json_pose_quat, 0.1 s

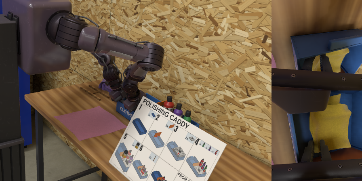R 541 -56 32, 43 14 -89, 90 0 44, 15. L 541 33 30, 42 -24 -88, 90 0 43, 15. Base. Camera -494 -1306 846, 58 72 -39, 80 -60 8
{"right": {"position": [0.541, -0.056, 0.032], "rotation": [0.109, 0.678, 0.697, 0.206], "gripper": 0.015}, "left": {"position": [0.541, 0.033, 0.030], "rotation": [0.239, 0.704, 0.664, 0.072], "gripper": 0.015}, "base": [0.000, 0.000, 0.000]}

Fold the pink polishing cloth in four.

{"right": {"position": [0.540, -0.056, 0.034], "rotation": [0.104, 0.679, 0.699, 0.198]}, "left": {"position": [0.540, 0.033, 0.033], "rotation": [0.234, 0.705, 0.667, 0.064]}}
